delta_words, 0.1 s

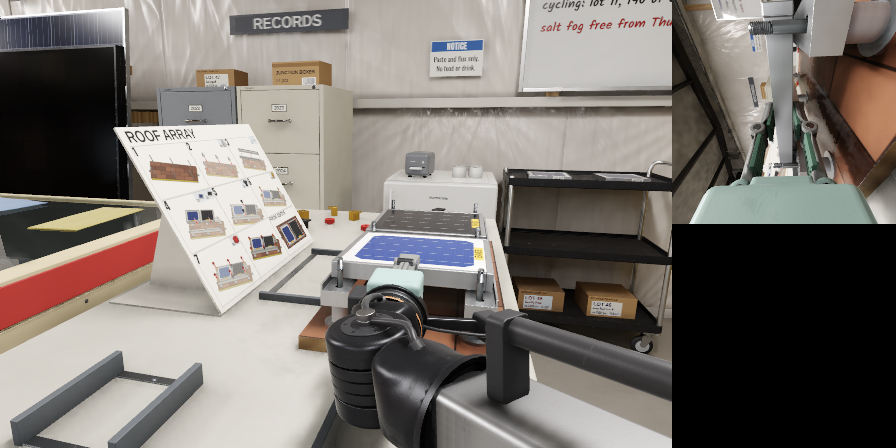R 90 191 556, 27 0 96, 0 100 0, 22. Base. Camera 1157, 0 22 98, 100 0 0

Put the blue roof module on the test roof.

R right 1 down 5 near 1 open 14 B500500500
